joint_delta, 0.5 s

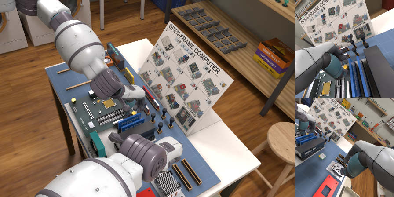R joints 134 70 -124 100 -95 38 -166, 751 -429 183, 0 0 -100, 95 32 0, 10, tips 21 36 154, 24 79 154, 9 54 93. L joints 108 11 -106 84 48 -80 106, 797 -111 56, 0 -1 -100, -93 -36 0, 24, tips 21 -36 154, 34 -80 155, 9 -80 155. Torso joints 468. Camera 501 -738 926, 33 58 -75, 91 -41 8

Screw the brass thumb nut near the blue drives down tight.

R499500500499501499499499t500500500i500499500m500500499 L493472506467519436564500t500500500i500499500m500500500
